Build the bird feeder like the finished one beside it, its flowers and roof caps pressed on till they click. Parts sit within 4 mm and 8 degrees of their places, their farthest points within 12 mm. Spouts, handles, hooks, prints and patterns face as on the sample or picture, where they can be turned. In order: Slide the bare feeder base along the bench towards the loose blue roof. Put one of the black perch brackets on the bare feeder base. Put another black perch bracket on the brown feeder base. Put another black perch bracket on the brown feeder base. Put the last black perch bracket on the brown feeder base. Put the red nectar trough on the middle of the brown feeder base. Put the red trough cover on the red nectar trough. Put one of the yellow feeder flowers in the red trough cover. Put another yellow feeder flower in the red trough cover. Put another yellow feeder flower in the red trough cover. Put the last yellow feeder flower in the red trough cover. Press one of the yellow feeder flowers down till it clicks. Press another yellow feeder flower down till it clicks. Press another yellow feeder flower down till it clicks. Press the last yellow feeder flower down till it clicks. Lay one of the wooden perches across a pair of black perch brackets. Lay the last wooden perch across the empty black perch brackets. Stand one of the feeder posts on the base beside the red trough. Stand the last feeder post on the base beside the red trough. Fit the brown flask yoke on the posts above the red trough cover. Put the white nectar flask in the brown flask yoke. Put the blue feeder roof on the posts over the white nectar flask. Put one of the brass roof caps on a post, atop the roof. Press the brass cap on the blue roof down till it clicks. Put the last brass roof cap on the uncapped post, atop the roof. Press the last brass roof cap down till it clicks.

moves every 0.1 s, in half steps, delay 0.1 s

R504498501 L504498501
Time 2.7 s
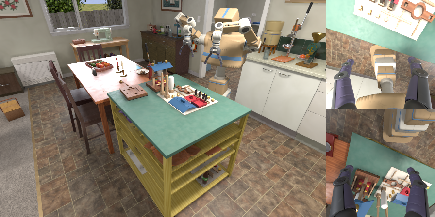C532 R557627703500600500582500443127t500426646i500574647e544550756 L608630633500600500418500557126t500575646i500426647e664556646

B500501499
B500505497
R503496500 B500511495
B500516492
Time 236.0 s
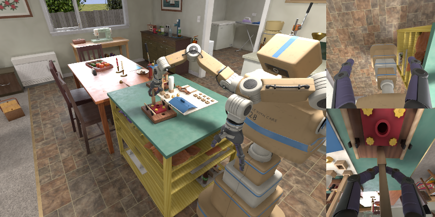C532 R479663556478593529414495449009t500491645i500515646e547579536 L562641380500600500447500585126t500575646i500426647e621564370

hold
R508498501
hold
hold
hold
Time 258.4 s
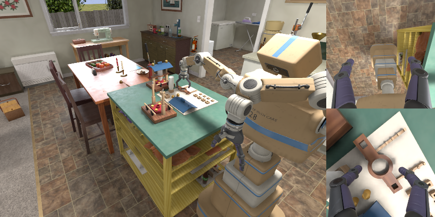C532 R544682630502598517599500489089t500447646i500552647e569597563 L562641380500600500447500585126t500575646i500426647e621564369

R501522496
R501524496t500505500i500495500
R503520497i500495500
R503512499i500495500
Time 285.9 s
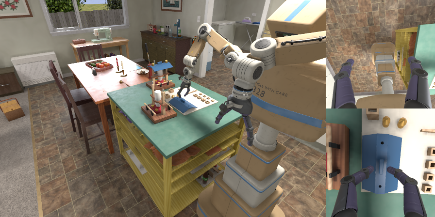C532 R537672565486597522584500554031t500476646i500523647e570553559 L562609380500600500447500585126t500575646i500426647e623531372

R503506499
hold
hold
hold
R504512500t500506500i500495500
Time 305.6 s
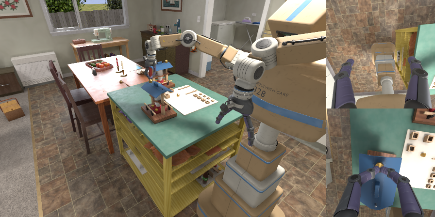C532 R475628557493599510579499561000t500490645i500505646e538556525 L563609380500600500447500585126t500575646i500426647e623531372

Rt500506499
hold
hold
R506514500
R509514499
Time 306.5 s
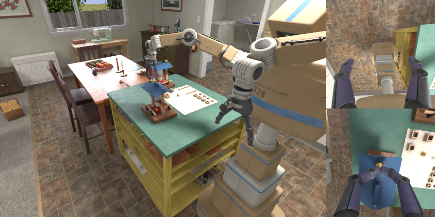C532 R477628557492599510579500561000t500491646i500506646e539554526 L562610380500600500447500585126t500575646i500426647e623531372

R520512497
R518514498
hold
hold
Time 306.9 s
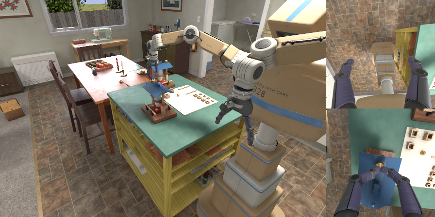C532 R479628556492599510579500561000t500492646i500506646e541551527 L563609380500600500447500585126t500575646i500426647e623531372

hold
R511516500
R511518500
R510520502
R510522502
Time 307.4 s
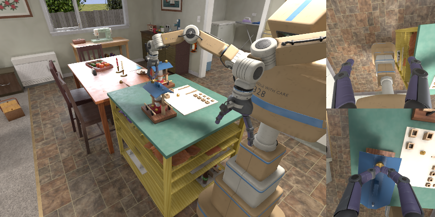C532 R479628556492599510579500561000t500492646i500507646e541550528 L563609380500600500447500585126t500575646i500426647e623531372

hold
hold
hold
R507524503
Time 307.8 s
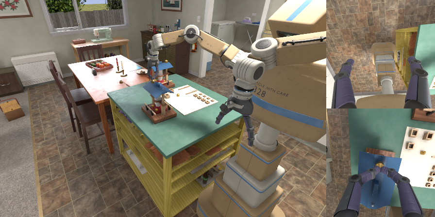C532 R479628556492599510579500561000t500492645i500507646e541550528 L563609380500600500447500585126t500575646i500426647e623531372

R507526503
R509528504500502496500
R509530504
hold
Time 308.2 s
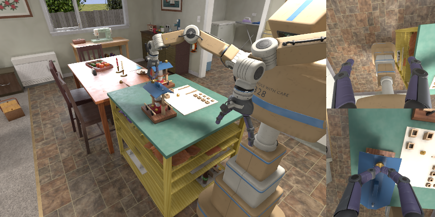C532 R479628556492599510579500561000t500492645i500507646e541551528 L563609380500600500447500585126t500575646i500426647e623531372

hold
R508510501501500498500t500502499i500493498
R508490501499500502500t500492500i500505500
R518472509500498504500t500481501i500519501
R537460521502494505500t500480501i500524501
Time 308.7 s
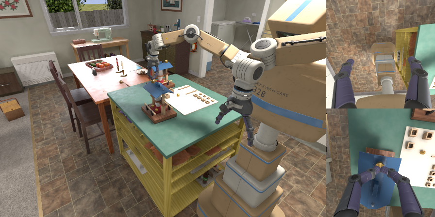C532 R480628556492599510580500561000t500490645i500506646e542549528 L562610380500600500447500585126t500575646i500426647e623531372

R559482541503492503500t500486500
R572518557503492503500t500494500e548498568
R575544566504490501500
R570554567504490501500
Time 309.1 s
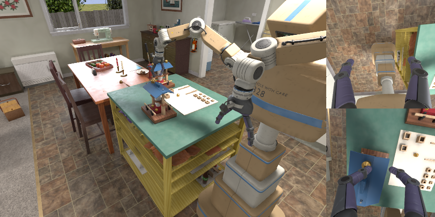C532 R489626564488599511576502564042t500470646i500529647e552543539 L563609380500600500447500585126t500575646i500426647e623530372

R569556564504490501500
R569556560506490502500
R570558558506490502500
R569560560504490501500
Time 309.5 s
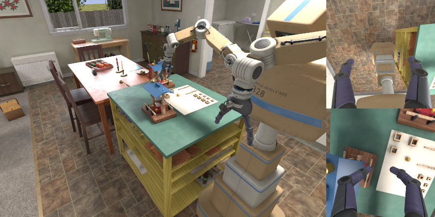C532 R503639578486598513571501570044t500470646i500530647e564547553 L562609380500600500447500585126t500575646i500426647e623531372

R566562561504492501500
R564566560504492501500
R561568557503490503500
R562572555503490503500
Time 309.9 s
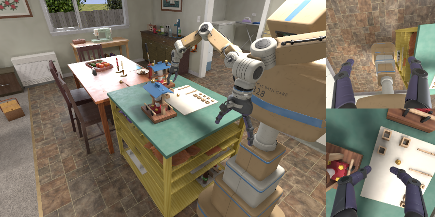C532 R516652591484598514566501575044t500470646i500530647e571552560 L562609380500600500447500585126t500575646i500426647e623531372

R560574554505490504500
R554578547505490504500
R544572537504492501500
R529560524504494501500
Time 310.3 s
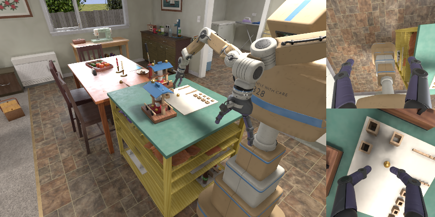C532 R528669602480597514560501580044t500470646i500530647e574561564 L562609380500600500447500585126t500575646i500426647e623531372

R516546513
R509528506502498501500
R506514500
R504506500
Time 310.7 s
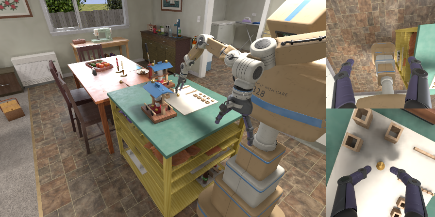C532 R531680605479597515558500582044t500470646i500530647e571569565 L562609380500600500447500585126t500575646i500426647e623531372

hold
hold
hold
hold
R501514498499500502500t500505500i500495500
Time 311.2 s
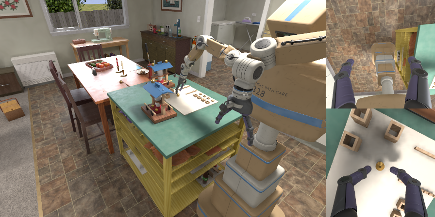C532 R532681606479597515558500582044t500470646i500530647e571570565 L562609380500600500447500585126t500575646i500426647e623531372

R499530497
R500532500t500505500i500495500
R502524501t500505500i500495500
R503514499t500505500i500495500
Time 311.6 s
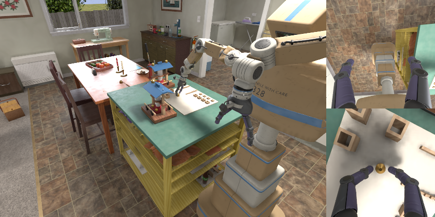C532 R531687606479597515558500582034t500475646i500525647e569574565 L562609380500600500447500585126t500575646i500426647e623531372

R503506497t500505500i500495500
Rt500505500i500495500
Rt500505500i500495500
Rt500505498i500492497
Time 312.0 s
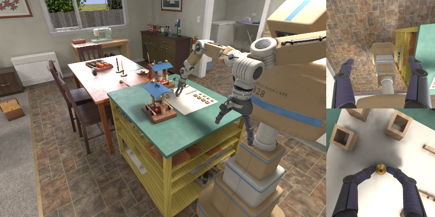C532 R531689605479597515558500582024t500480646i500521647e568577564 L562609380500600500447500585126t500575646i500426647e623531372

Rt500514494i500477491
Rt500523488i500465481
Rt500526487i500463479
R503496499t500526487i500462479
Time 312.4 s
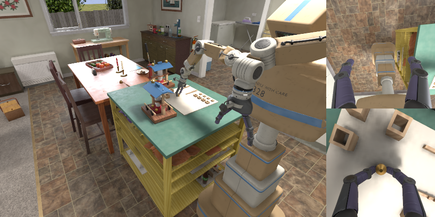C532 R531689605479597515558500582020t500483645i500519646e568577564 L562609380500600500447500585126t500575646i500426647e623531372

hold
R503488499t500525488
R503476499500498500500
R500454489500496500500
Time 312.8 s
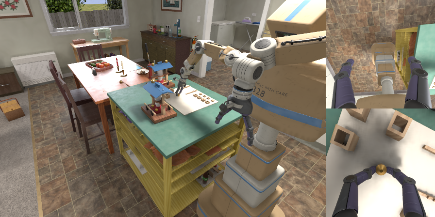C532 R531688605479597515557500582019t500483645i500518646e568576564 L562609380500600500447500585126t500575646i500426647e623531372

R495434474500490500500
R489422457500486500500
R482416441500484500500e527432496
R479418429500482500500
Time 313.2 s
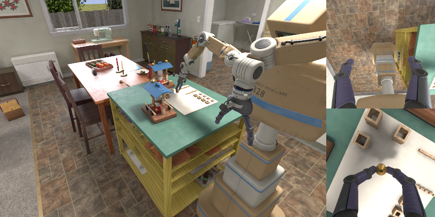C532 R529675599477596514551500586019t500483645i500518646e572565565 L562609380500600500447500585126t500575646i500426647e623531372

R478424425498482499500
R477430422498482499500
R475432421497484501500
R474434419497484501500
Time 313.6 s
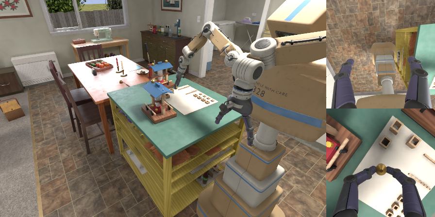C532 R524660583476596511540500592019t500483645i500518646e577551562 L562609380500600500447500585126t500575646i500426647e623531372

R476434415498482499500
R476438415500482500500
R476440415500484500500
R474440414498484499500
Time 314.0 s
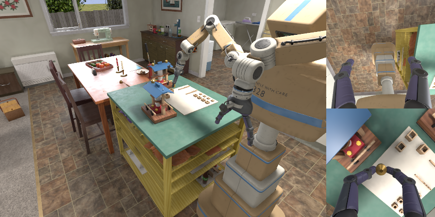C532 R518647566475596508528500596019t500483645i500518646e578542557 L562609380500600500447500585126t500575646i500426647e623531372

R474442414497482501500
R473444412497482501500
R473448412498482499500
R473450412500484500500
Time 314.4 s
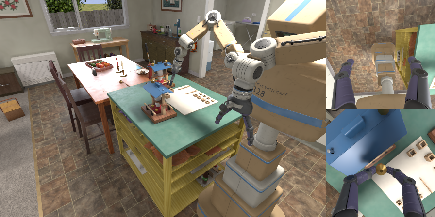C532 R512635547474596504516500599019t500483645i500518646e577535551 L562609380500600500447500585126t500575646i500426647e623531372

R472452407499484502500
R474460412497484501500
R478474425498486499500e468498477
R485490445500490500500e470512490
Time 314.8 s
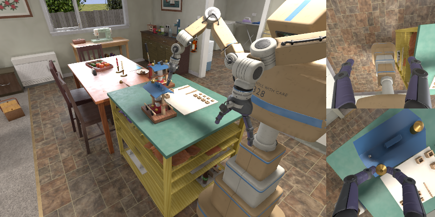C532 R505627529474596501504500600019t500483645i500518646e572531544 L562609380500600500447500585126t500575646i500426647e623531372

R495506470499494502500e477520504
R498510488497496501500e484518509
R501508496
hold
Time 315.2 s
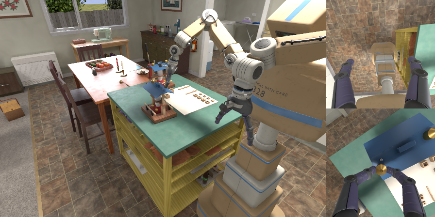C532 R503628523474596499500501600019t500483645i500518646e567533544 L562609380500600500447500585126t500575646i500426647e623530372

hold
hold
hold
hold
R496498500
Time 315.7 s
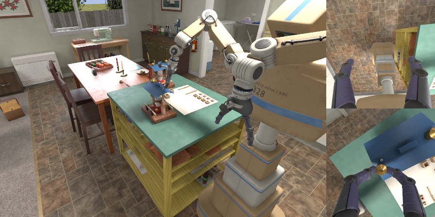C532 R503629523474596499500501600019t500483645i500518646e567534544 L562609380500600500447500585126t500575646i500426647e623530372

R486500499
R481500499503500499500
R481500499
R487500499
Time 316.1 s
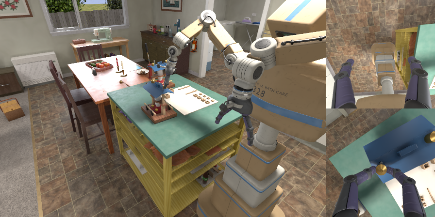C532 R500629523474597500500500600019t500483645i500518646e564535543 L562609380500600500447500585126t500575646i500426647e623530372

R496500500
R502502501
R504506500
R504508500
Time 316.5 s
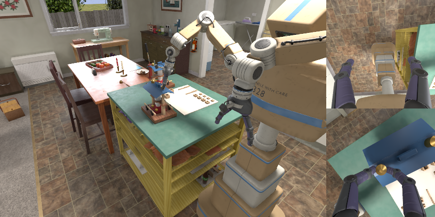C532 R498631523474597500500500600019t500483645i500518646e562535542 L562609380500600500447500585126t500575646i500426647e623530372

R503508499
R503506499
R504502500
R504498500
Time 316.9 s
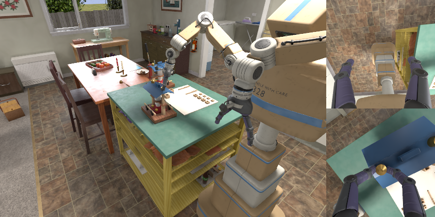C532 R498633523474597500500500600019t500483645i500518646e561537542 L562609380500600500447500585126t500575646i500426647e623530372

hold
hold
R503498499t500519492i500470486
Rt500507498i500489497
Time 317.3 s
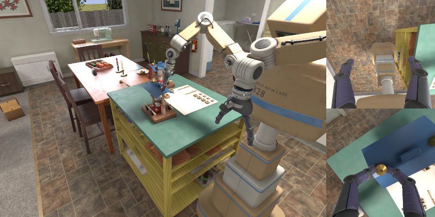C532 R498633523474597500500500600019t500483645i500518646e561537542 L562609380500600500447500585126t500575646i500426647e623530372

Rt500499500i500501500
Rt500497500i500503500
R504496500t500496500i500503500
hold
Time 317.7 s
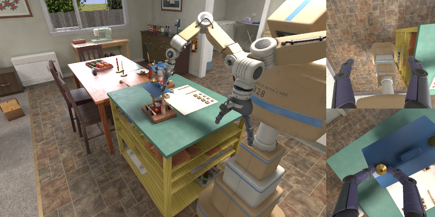C532 R498633523474597500500500600025t500480646i500521647e561537542 L562609380500600500447500585126t500575646i500426647e623530372

R504494500
R503492499501500498500t500499500i500501500
R502480501499500491500t500498500i500501500
R501470503500500485500i500501500
R500466504501500481500
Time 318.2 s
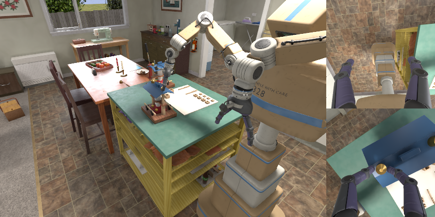C532 R498632523477597500500500600029t500477646i500523647e561536541 L562609380500600500447500585126t500575646i500426647e623530372

R499468502500500483500
R500476500500500489500
R503486499500500494500
hold
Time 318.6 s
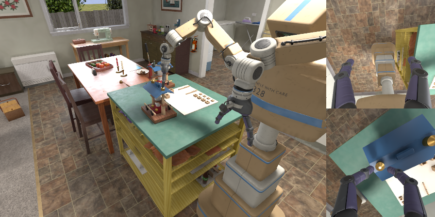C532 R498626524488599500500500600031t500476646i500523647e558533535 L562610380500600500447500585126t500575646i500426647e623530372

hold
hold
Rt500504500i500495500
hold
Rt500504500i500495500
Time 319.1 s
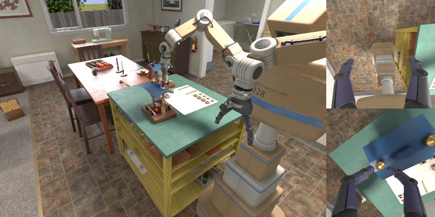C532 R498626524489599500500500600030t500477646i500523647e558533534 L562609380500600500447500585126t500575646i500426647e623530372

Rt500504500i500495500
Rt500504500i500495500
Rt500504500i500495500
Rt500504500i500495500
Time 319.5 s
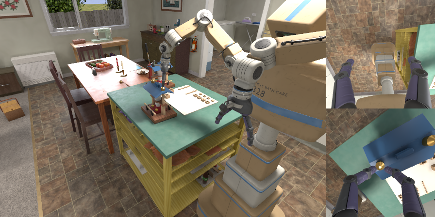C532 R498626524489599500500500600017t500483646i500516647e558533534 L562609380500600500447500585126t500575646i500426647e623530372

Rt500504500i500495500
Rt500504500i500494500
Rt500504501i500494500
Rt500504501i500494500
